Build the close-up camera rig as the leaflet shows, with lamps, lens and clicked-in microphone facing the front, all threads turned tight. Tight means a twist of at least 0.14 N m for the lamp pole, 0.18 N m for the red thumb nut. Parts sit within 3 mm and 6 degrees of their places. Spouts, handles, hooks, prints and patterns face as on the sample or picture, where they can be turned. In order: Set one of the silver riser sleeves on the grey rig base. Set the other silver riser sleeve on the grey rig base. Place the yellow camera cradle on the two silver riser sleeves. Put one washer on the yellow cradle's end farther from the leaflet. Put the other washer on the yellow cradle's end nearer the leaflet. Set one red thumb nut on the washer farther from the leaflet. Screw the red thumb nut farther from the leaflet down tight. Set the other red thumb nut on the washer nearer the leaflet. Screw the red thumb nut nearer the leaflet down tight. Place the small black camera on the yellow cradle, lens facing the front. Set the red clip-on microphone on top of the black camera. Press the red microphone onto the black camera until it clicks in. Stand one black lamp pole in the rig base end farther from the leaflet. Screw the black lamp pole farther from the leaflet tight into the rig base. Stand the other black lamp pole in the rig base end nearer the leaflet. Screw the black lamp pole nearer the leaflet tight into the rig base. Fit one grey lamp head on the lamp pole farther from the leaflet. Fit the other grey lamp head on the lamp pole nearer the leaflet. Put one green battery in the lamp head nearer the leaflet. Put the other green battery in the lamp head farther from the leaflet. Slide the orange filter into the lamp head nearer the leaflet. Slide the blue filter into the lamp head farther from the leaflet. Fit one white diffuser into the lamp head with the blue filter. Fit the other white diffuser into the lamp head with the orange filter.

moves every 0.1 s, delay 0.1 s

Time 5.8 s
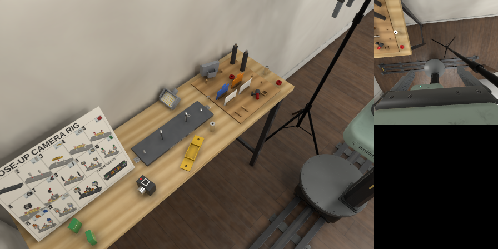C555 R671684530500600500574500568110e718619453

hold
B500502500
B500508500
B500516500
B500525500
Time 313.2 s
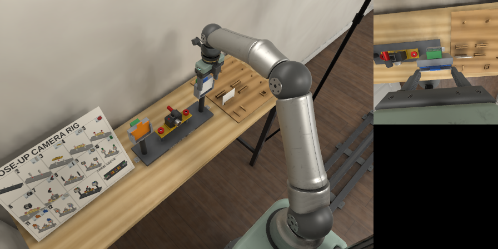C555 R523713448500600500573500568078e565630372

R500505500
hold
hold
hold
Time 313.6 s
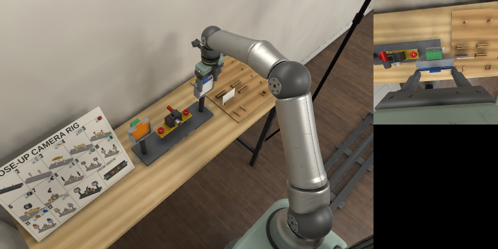C555 R523715448500600500573500568078e565630372

hold
hold
R500500500500500500510
hold
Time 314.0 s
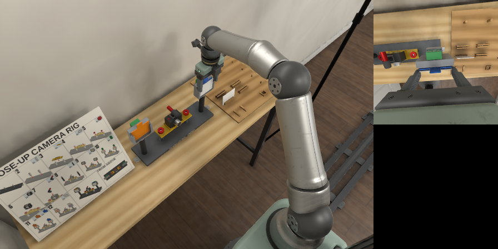C555 R523715448500600500573500568078e565630372

hold
hold
R501492500
R503477501
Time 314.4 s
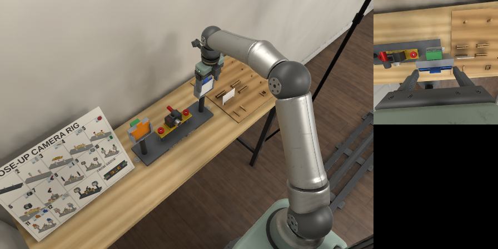C555 R523715448500600500573500568088e565630372

R509466506
R518463513499500499500
R527470520498501498500
R534484524498501498500
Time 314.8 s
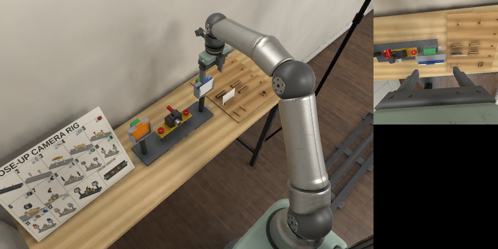C555 R529700452500600500573500568088e568629372

R536504524498501498500
R531524521498501498500
R525538517498500498503
R521544514498500498500
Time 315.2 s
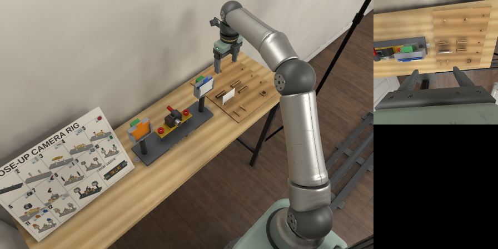C555 R543705462503600496574500567088e572636380

R518546512
R514548510499501499500
R511548507499501499503
R507548505e504518514
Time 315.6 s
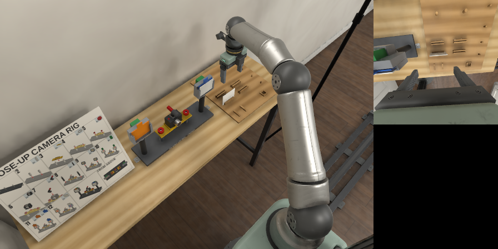C555 R551726467505600494575500566094e573645387

R504542503
R501531501
R500518500
R500507500
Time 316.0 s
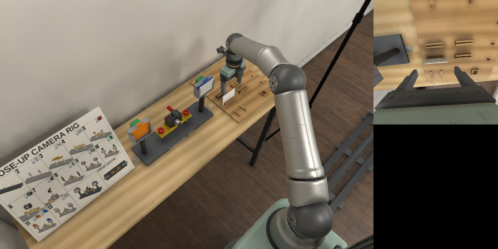C555 R552742468506600493575500566094e573651391

hold
hold
R500509500
R500518500
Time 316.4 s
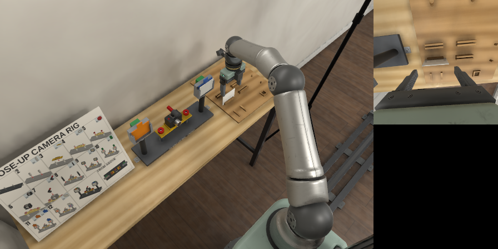C555 R552743468505600494575500566094e573651392

R500519500
R500514500
R500508499
hold
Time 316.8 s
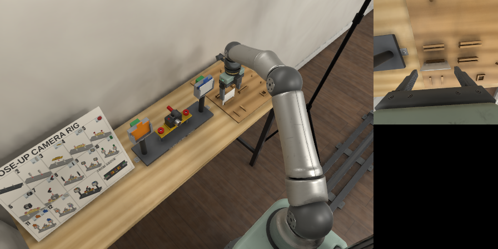C555 R552751468506600494575500566094e573654393

R500501500
R500500500500500500479
hold
hold
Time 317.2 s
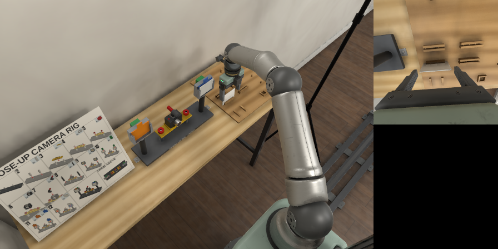C555 R552751468506600494575500566078e573654393

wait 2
R501500500500500500492
hold
R500500500
hold
R500497500
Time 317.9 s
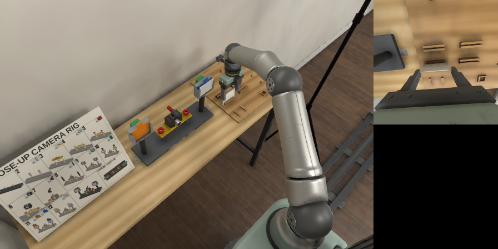C555 R552751468505600494575500566078e573654393

R500483501
R499467500
R496456496
R493453489
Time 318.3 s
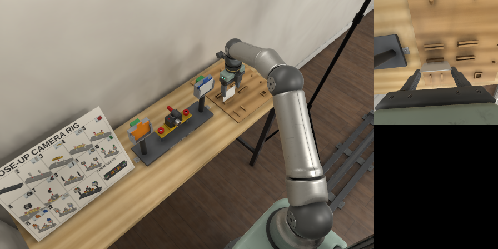C555 R552741468505600494575500566078e573648390

R486460476
R480469465501500501500
R477475459
R477478457
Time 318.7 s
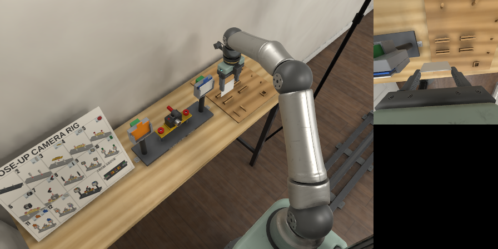C555 R545725456505600495575500566078e572633377

R475480458500499500500
R475480458
R474479458500500501500
R473478460500500501500
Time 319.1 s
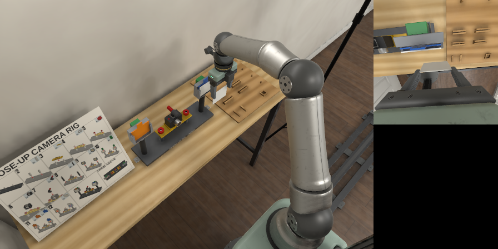C555 R534715437504600496574499567078e570621363

R471478462500499501500
R469478463
R466478465501500501500
R464478468
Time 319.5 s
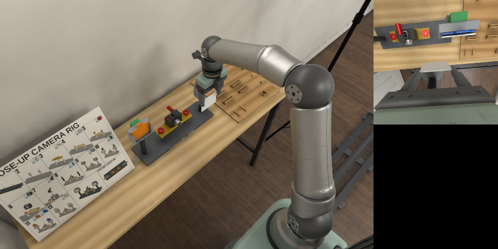C555 R521706420503600497574500567078e568615351

R462478471
R460478473500499501500
R458477476
R457477479501500501500
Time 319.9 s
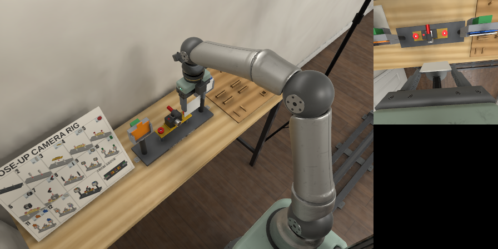C555 R504696407502600498574500568078e563614346

R455479482e485506503
R454478483
R454479485500500501500
R454482484501499501500
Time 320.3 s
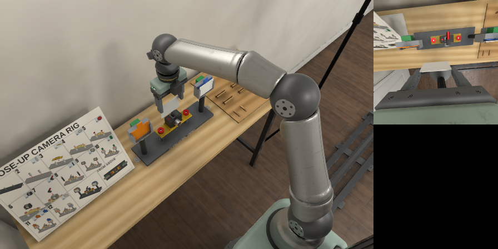C555 R483685399501600499574500568078e554618348

R455495484
R458511486
R472530491500500501500
R487543496
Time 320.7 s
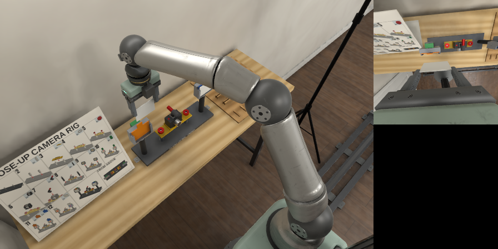C555 R464686393501600500573500568078e543624350

R497539499
R499528500
R500514500
hold
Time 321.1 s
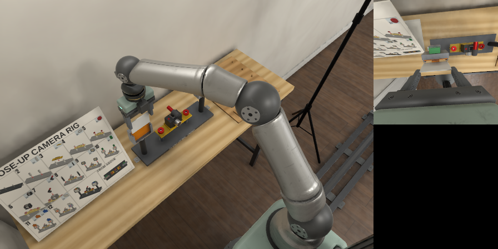C555 R463701392500600500573500568078e542626351

hold
hold
R500501500
R500503501
R500505501
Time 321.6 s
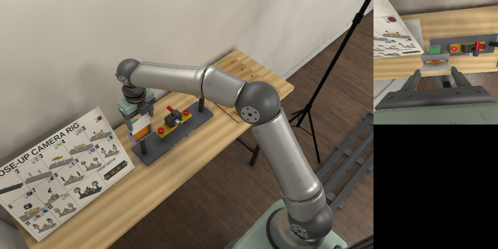C555 R463702392500600500573500568078e541626351

R500505501
R500505500
R500505500
R500505500
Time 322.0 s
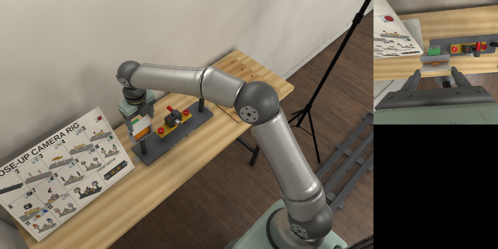C555 R463704392500600500573500568078e541626352

R500505500
R500505500
R500505500
R500505500
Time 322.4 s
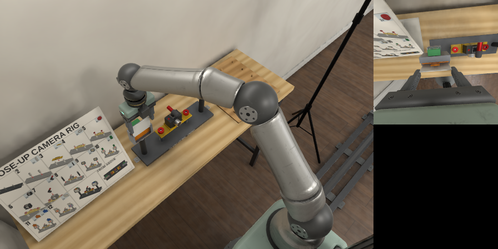C555 R463707392500600500573500568078e541627352

R500505500
R500505500
R500505500
R500505500
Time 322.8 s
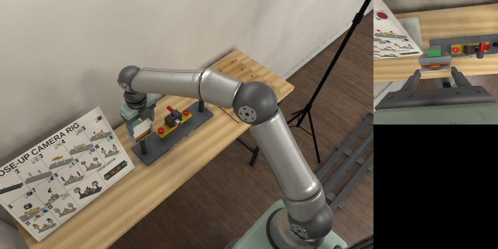C555 R463709392500600500573500568078e540627352

R500505500
R500505500
R500505500
R500505500
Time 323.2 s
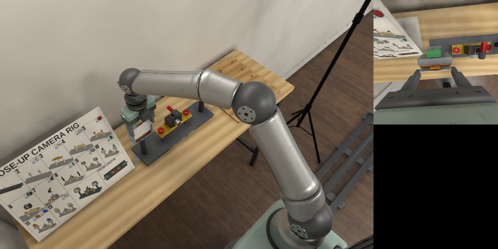C555 R463711392500600500573500568078e540628353

R500505500
R500505500
R500505500
R500505500
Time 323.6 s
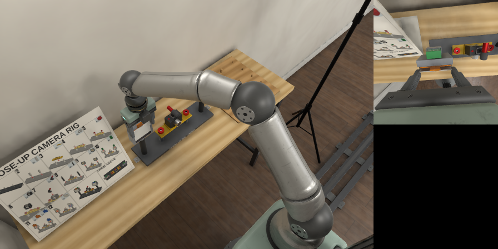C555 R463714392500600500573500568078e540628353

R500505500
R500504500
R500502500
hold
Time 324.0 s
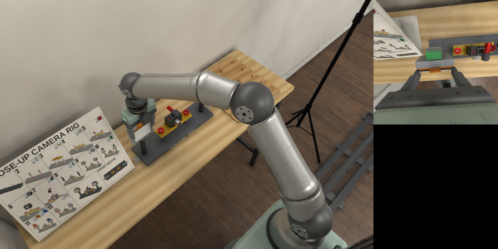C555 R463715392500600500573500568078e539629353

hold
R500500500500500500510
hold
hold
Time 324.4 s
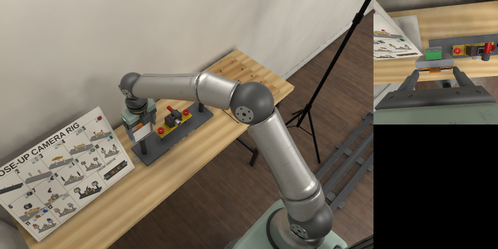C555 R463715392500600500573500568088e539629353

hold
R500492500
R500478500
R506469494500500500508
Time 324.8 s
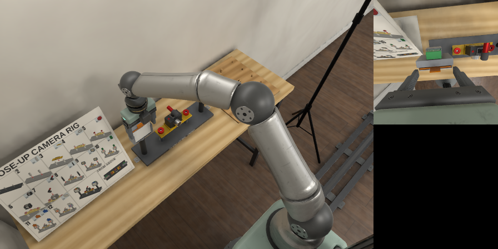C555 R463711392500600500573500568088e540628352

R515467484
R523473475500500500516
R528485469
R527494471500500500504
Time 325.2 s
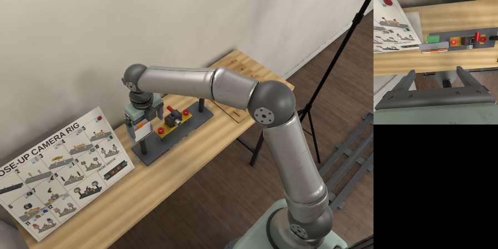C555 R472700382500600500573500568106e550617343

R521497478
R512498487
R504499495
hold
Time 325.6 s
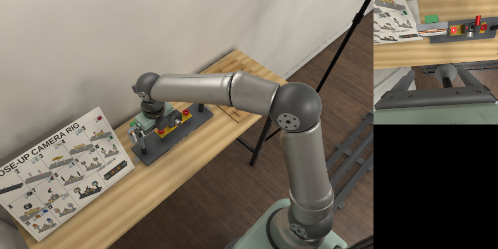C555 R478699376499600500573500568110e556613338

R500501500
hold
hold
hold
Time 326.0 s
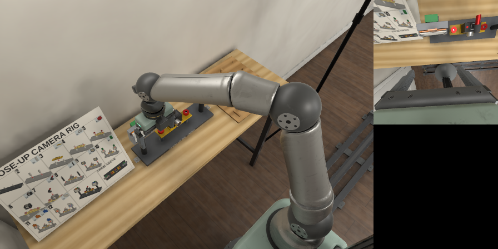C555 R478699376500600500573500568110e556613338

hold
hold
hold
hold
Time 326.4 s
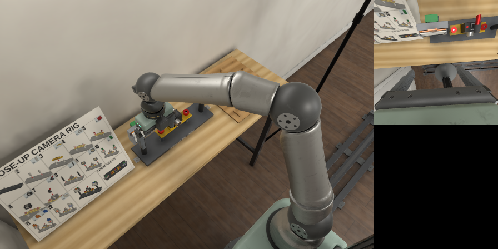C555 R478699376500600500573500568110e556613338

hold
hold
hold
hold
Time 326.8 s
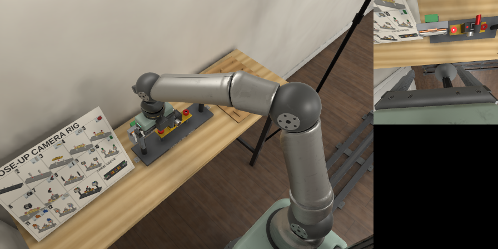C555 R478699376500600500573500568110e556613338

done
